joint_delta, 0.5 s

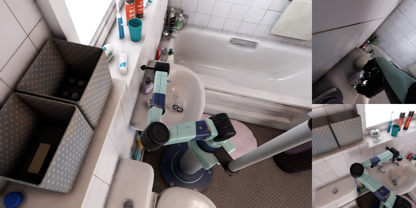R joints 107 -70 86 112 70 49 -1, 518 46 877, 0 0 -100, 78 -62 0, 40, tips 16 17 124, 20 73 125, 3 71 125, -12 67 121, -28 70 110. Camera -80 515 1880, 38 -30 -88, -54 -84 5

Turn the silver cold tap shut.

R501526508496479484498504t500497500i500503500m500503500r500503500l500503500
